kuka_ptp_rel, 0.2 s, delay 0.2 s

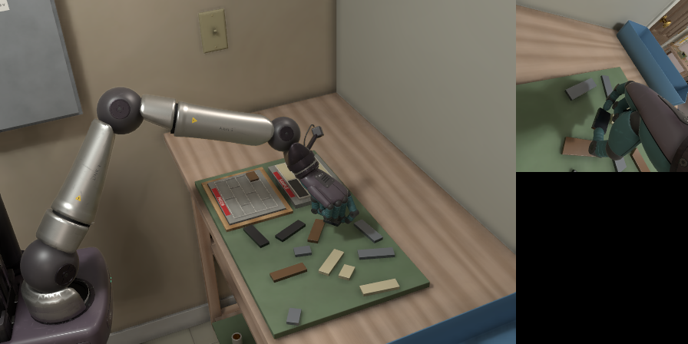R joints -39 46 -47 73 1 48 54, 682 34 62, 1 -2 -100, 69 -72 2, 20, tips 17 22 107, 17 70 108, 6 45 62, -10 43 56, -22 41 51. Torso joints 560. Base. Camera 344 -1052 969, 13 82 -56, 98 -20 -7

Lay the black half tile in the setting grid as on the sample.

PTP_REL {A1 -5.44, A2 1.49, A3 -2.04, A4 -0.90, A5 0.18, A6 7.81, A7 8.87}
GRIP(4.9)
